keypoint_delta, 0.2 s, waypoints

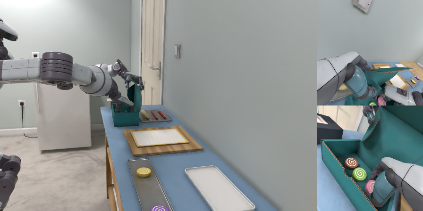R -183 508 1518, 1 100 1, 82 -1 57, 39, tips 22 17 153, 22 98 155, 9 55 89. L -149 346 1665, 0 54 -84, -100 -2 -2, 38, tips 20 -24 153, 30 -85 154, 6 -78 154. Base. Camera 531, 1 26 97, 100 -3 0

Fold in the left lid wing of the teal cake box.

R501507499495500497502500502t499497500i500503500m500500500 L504501501537501500462499499t504463490i499521494m500510496 B500500500
